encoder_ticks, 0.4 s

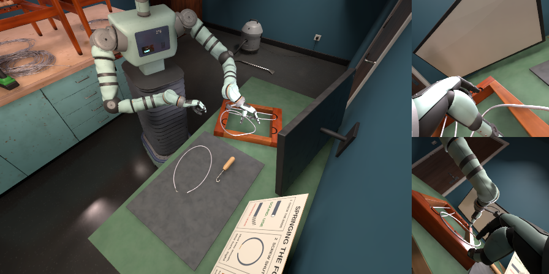R joints 36 25 -64 105 -16 -42 78, 450 76 95, 49 42 -76, 58 50 64, 12, tips 13 22 104, 13 56 105, 6 37 62. L joints 51 36 -48 76 28 -80 118, 659 248 87, 35 -4 -93, -73 -63 -25, 60, tips 13 11 103, 13 -86 105, 6 -37 62. Torso joints 261. Base. Camera 1132 -391 834, -53 38 -76, 58 82 1
2456,2338,1323,3239,1862,1568,2939,12,13,22,104,13,56,105,6,37,62,2625,2462,1508,2910,2362,1136,3395,60,13,11,103,13,-86,105,6,-37,62,261,0,0,2048

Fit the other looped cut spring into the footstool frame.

2563,2272,1294,3160,2074,1457,2903,20,13,15,104,13,63,105,6,37,62,2625,2463,1508,2910,2363,1136,3395,61,12,11,103,13,-89,103,6,-37,62,260,0,0,2048
